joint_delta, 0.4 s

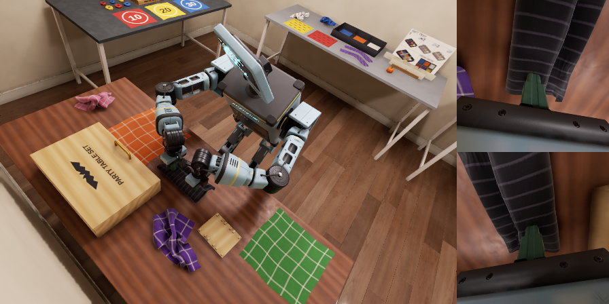R joints 121 18 -82 79 84 -96 -29, 588 -76 34, 1 -1 -100, 100 -1 1, 0. L joints 119 18 -78 80 82 -98 -30, 588 74 35, 1 -1 -100, -100 0 -1, 0. Torso joints 274. Base. Camera 1048 412 1005, -58 -29 -76, -63 75 19

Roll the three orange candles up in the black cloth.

R493517503551502495534500 L491518504552503494533501
